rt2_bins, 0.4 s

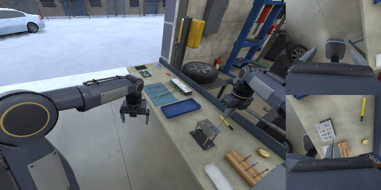R 484 -380 253, -1 0 -100, 23 -97 0, 5. L 438 80 216, 0 0 -100, 0 -100 0, 110. Base. Camera 59 7 686, 78 7 -62, 9 -100 0

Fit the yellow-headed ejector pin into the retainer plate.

0 150 153 123 128 128 128 255 128 128 128 128 128 128 0 128 128 128
